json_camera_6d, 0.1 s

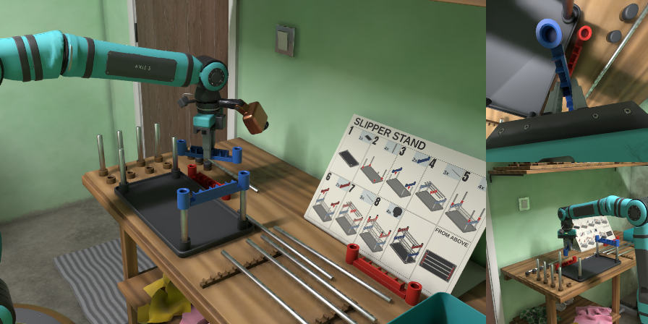R -95 -27 1366, -2 91 41, 29 -39 88, 17. Base. Camera 671, 2 -91 -41
{"arm": {"position": [-0.095, -0.027, 1.366], "rotation": [-0.957, -0.135, 0.255, 0.288, -0.387, 0.876], "gripper": 0.017}, "base": [0.000, 0.000, 0.000]}

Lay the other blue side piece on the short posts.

{"arm": {"position": [-0.130, -0.045, 1.358], "rotation": [-0.995, -0.058, 0.083, 0.100, -0.405, 0.909], "gripper": 0.000}, "base": [0.000, 0.000, 0.000]}
